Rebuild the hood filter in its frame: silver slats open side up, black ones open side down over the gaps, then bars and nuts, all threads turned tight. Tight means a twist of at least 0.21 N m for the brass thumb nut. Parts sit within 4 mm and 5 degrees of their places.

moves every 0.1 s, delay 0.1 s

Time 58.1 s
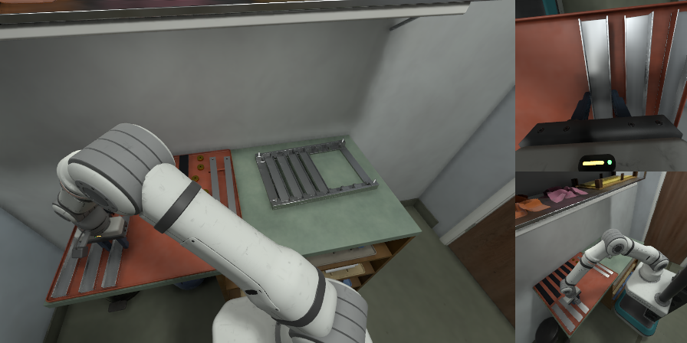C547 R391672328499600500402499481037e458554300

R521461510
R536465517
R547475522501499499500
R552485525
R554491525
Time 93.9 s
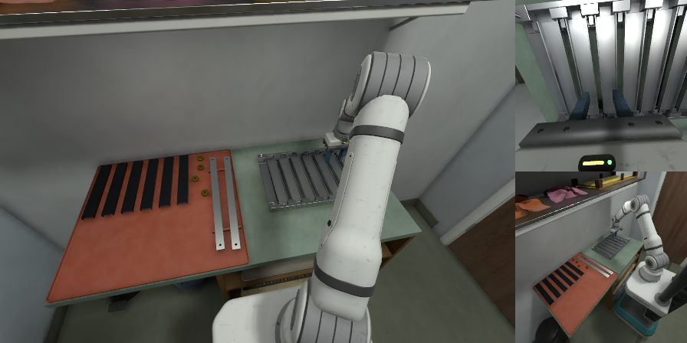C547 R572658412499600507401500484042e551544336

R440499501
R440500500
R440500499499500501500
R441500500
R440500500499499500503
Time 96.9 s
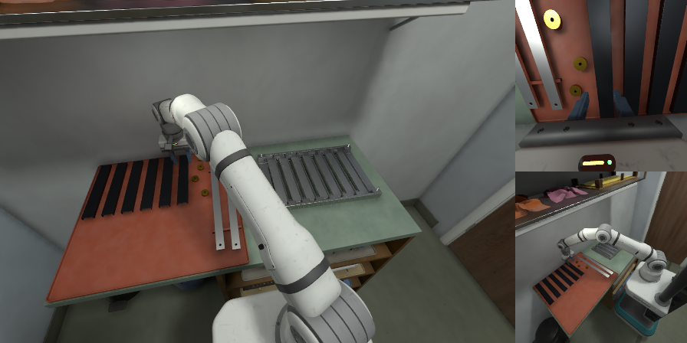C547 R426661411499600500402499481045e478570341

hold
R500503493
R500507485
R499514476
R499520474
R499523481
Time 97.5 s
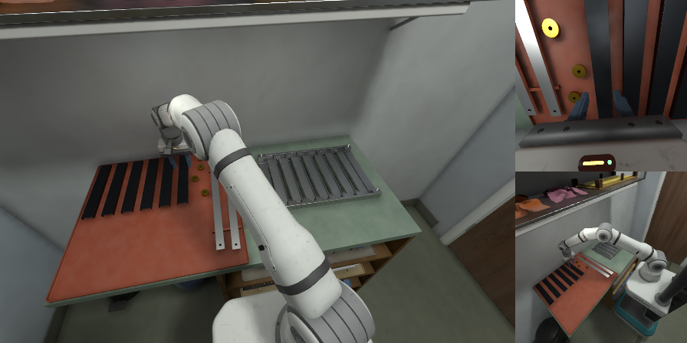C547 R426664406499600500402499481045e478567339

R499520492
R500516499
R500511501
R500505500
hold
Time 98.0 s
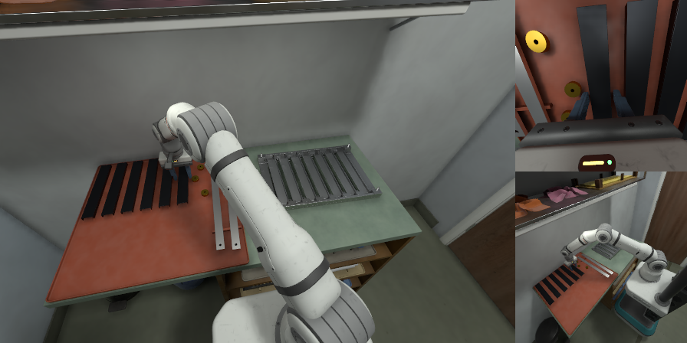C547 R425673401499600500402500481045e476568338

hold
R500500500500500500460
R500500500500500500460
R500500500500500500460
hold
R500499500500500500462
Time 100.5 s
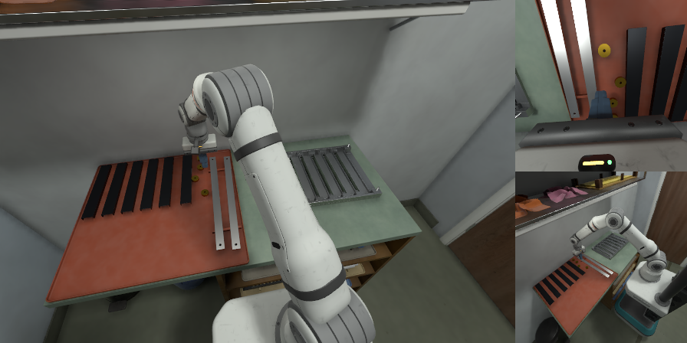C547 R450655401499600501402499482000e492548333

R488503506500500500540
R477506512499500500540
R468508516499500500540
R463510518499500500540
R465510517
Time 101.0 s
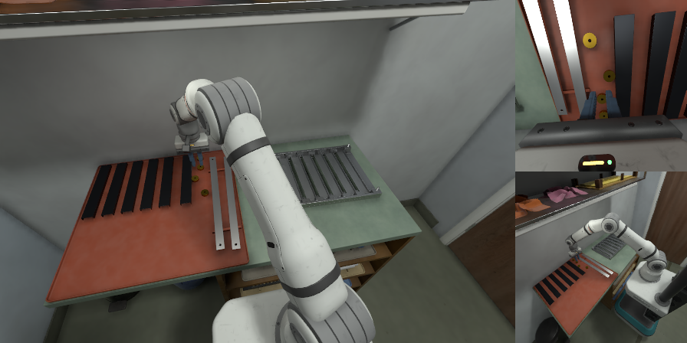C547 R440658406499600500402499482022e488555336

R473507514
R482505509500500500500
R490502505
R494501503
R496500502
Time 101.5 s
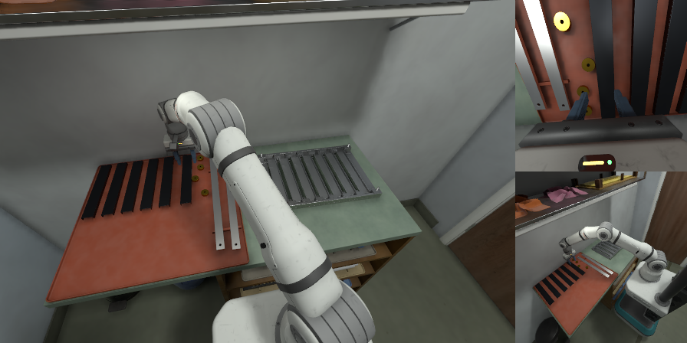C547 R430661412500600500402499482048e480568341

hold
hold
R500500500
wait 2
R499503494
R498507488
R498516483
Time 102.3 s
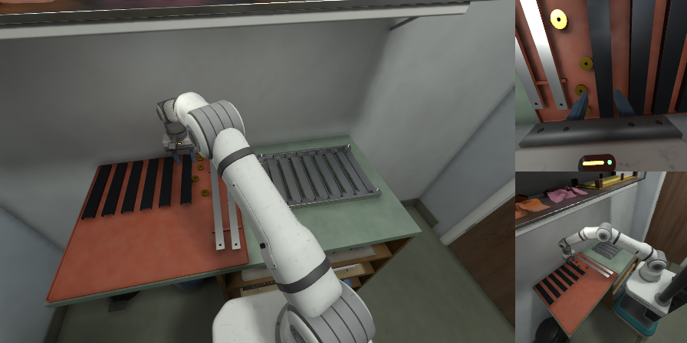C547 R429661411499600500402499482048e480568341

R498522483
R499523489
R499519496
R500514499
R500510500
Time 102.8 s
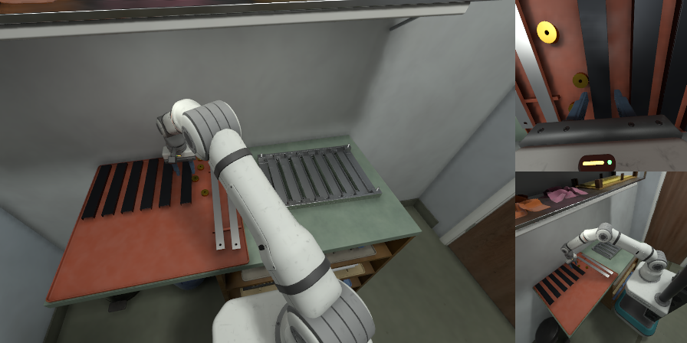C547 R428671405499600500402499482048e478568340

R500505500
hold
hold
R500499499500500500460
R500499499500500500460
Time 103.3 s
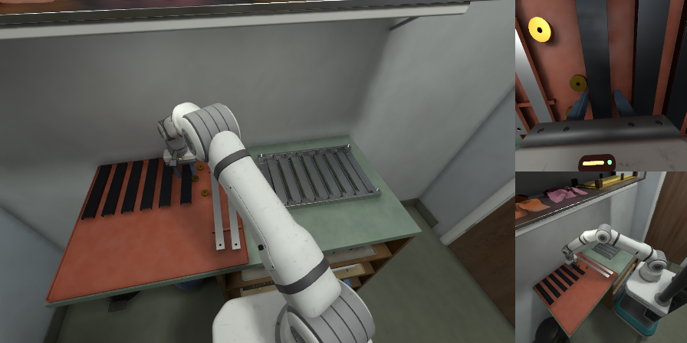C547 R428674405499600500402499482048e478570341

R500499500500500500460
R500500500500500500462
hold
hold
R500492500
R502482500
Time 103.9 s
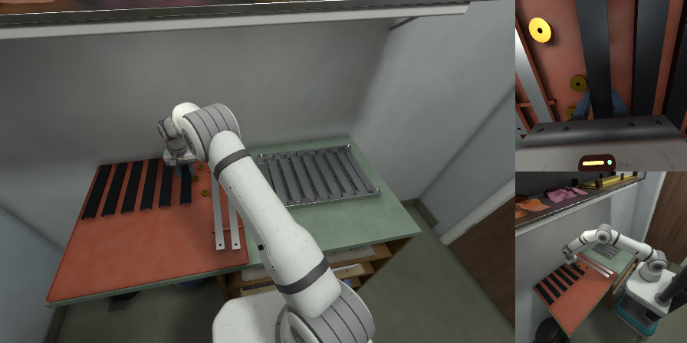C547 R428674405499600500402499482037e478570341

R510468500
R522461499
R537463500501500500500
R550473499
R558485499
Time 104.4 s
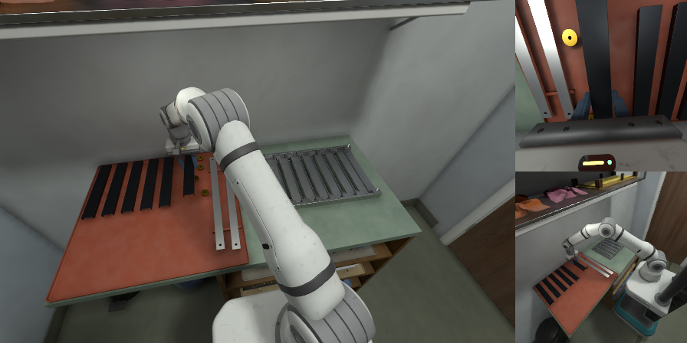C547 R436660405499600501402499482037e484559337

R560491499501501500500
R560496499
R560497498
R560499499501500500500
R560500499
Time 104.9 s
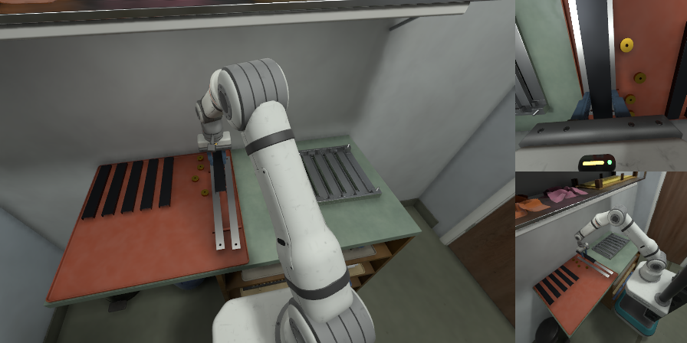C547 R465655405499600502402499483037e500545334

R560500499501501499500
R560499499501501499500
R560500499
R560501498501500500500
R559504499
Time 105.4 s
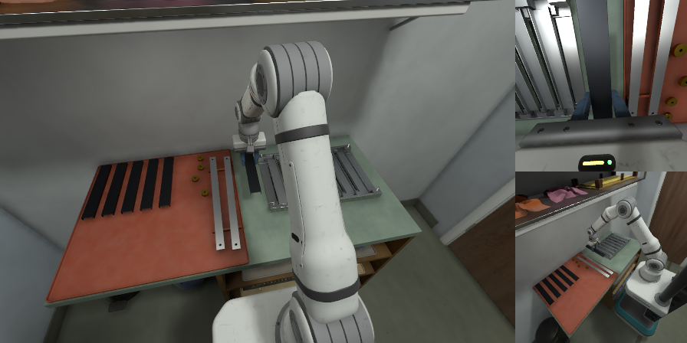C547 R496655404499600504401499484037e515539332

R556504499
R546504499
R533504499
R519503500
R511502500
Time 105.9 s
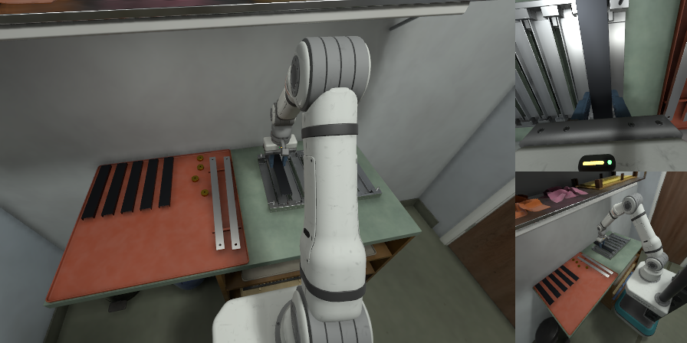C547 R520657404498600505401499483037e527537332

R506500500
R504500499501501500500
hold
R500499500500500500500
hold
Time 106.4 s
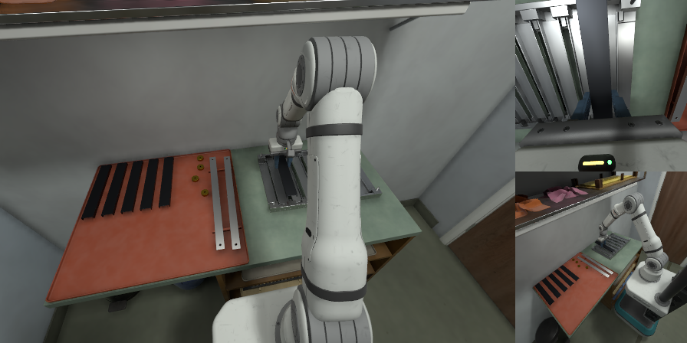C547 R524658404499600506401500484037e528537332

R500500500
hold
hold
R501505500
R503511501
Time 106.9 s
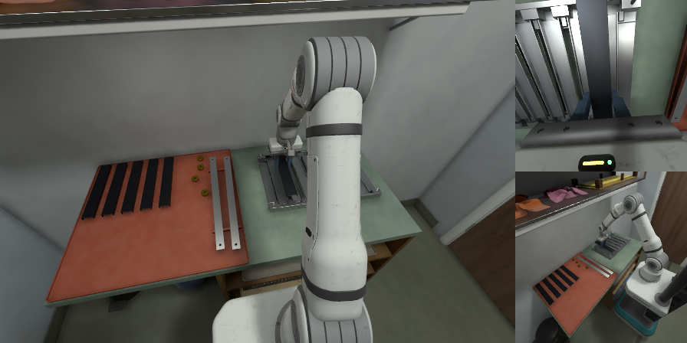C547 R524658404499600505401500484037e528537332

R503520500501500500500
R503524500
R501523498
R501517498
R500511498
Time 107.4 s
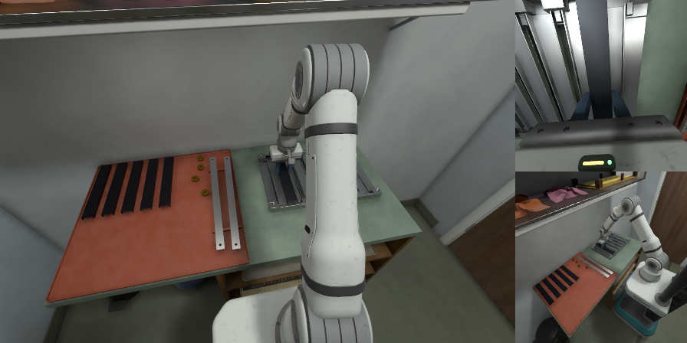C547 R525668404499600506401500484037e529542337

R500508499
hold
hold
hold
R500501500501500500510
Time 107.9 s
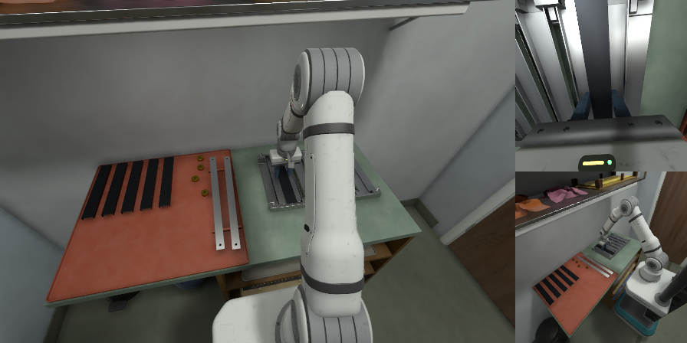C547 R525671404499600505401500484038e529543338

R500501500501500500505
hold
hold
R500495500
R500488500
R493479501
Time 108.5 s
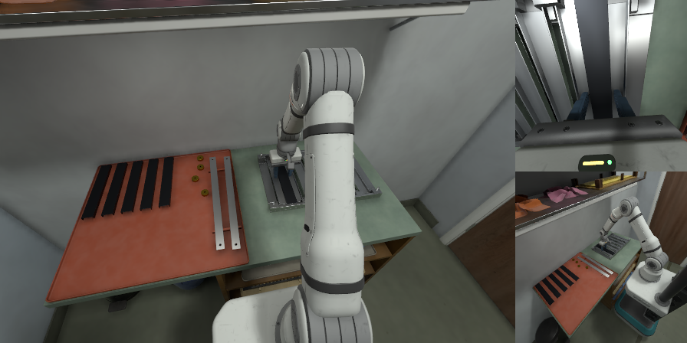C547 R525671403499600506401500484043e529543338

R481472501
R466472501
R453479502499500500500
R446488502
R443494503
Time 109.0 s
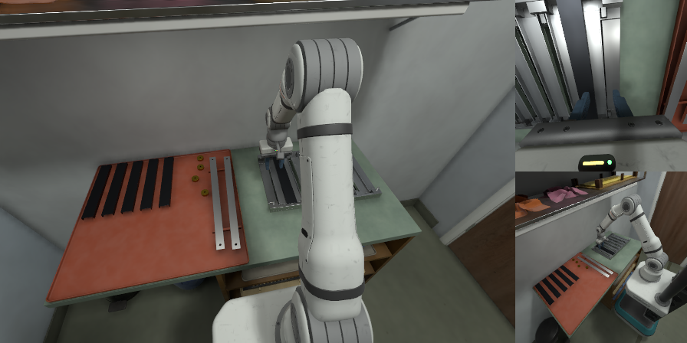C547 R510659404499600506401500484043e520538332

R443497502499499500503
R443499502
R443500503
R443500502499500501500
R443500502
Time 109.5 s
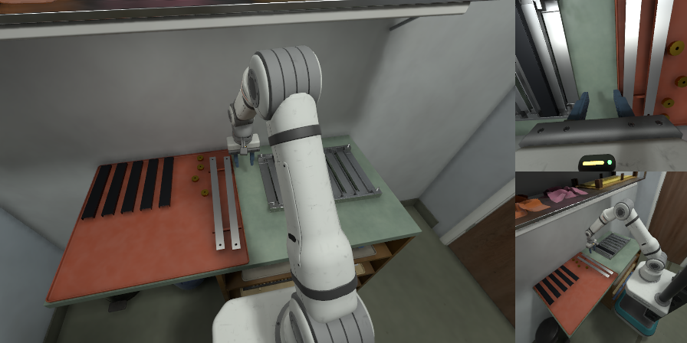C547 R485658405500600504401500483046e509542333

R443500502499499500500
R443500503499499500500
R443500503499499500503
R443500503
R443500502499499501500
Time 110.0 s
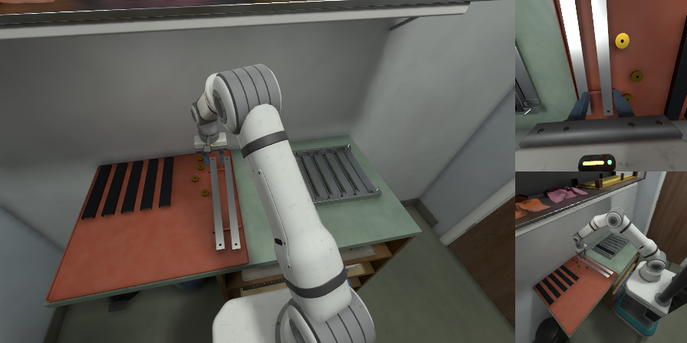C547 R456658406500600502402500482046e495550336

R443501502
R443502503499500500500
R444504502499500500500
R446506502
R454506502
